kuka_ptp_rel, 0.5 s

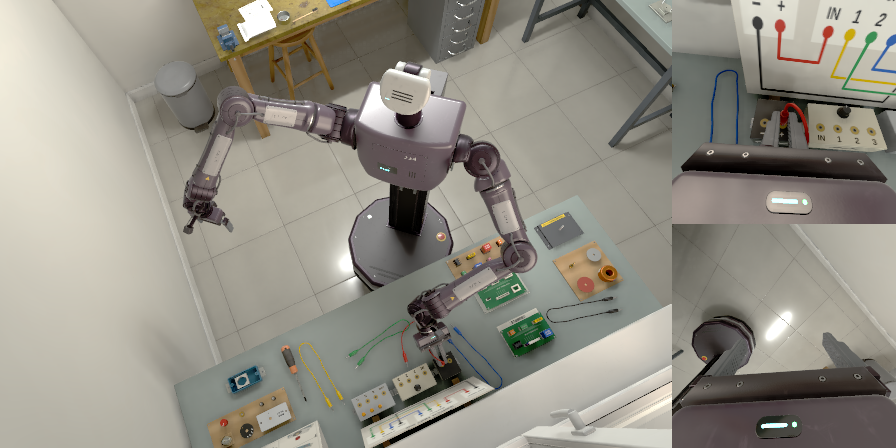R joints -32 129 -19 86 -33 35 111, 403 -592 211, 0 0 -100, 0 -100 0, 110. L joints 53 40 -88 84 -33 -75 146, 583 292 69, 57 55 -60, 70 -72 0, 11. Torso joints 783. Base. Camera 831 162 1729, -34 -21 -92, -33 94 -9

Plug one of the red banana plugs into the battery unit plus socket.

R: PTP_REL {A1 -0.36, A2 0.11, A3 0.32, A4 -0.17, A5 -0.05, A6 0.09, A7 0.13}
L: PTP_REL {A1 0.98, A2 -1.87, A3 -4.67, A4 -2.79, A5 3.94, A6 0.28, A7 -0.03}
L: GRIP(0.0)
